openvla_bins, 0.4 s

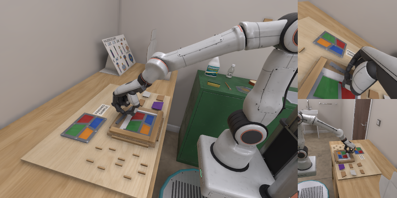R -113 74 700, -8 87 49, -92 -25 30, 0, tips 25 55 154, 26 78 156, 9 63 92, -15 60 82, -31 58 74. Base. Camera 484, 12 -85 -51

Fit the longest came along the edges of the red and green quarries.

130 139 134 133 105 116 0 128 128 128 128 128 128 128 128 128 128 128 128 128 128 128 128 128 128
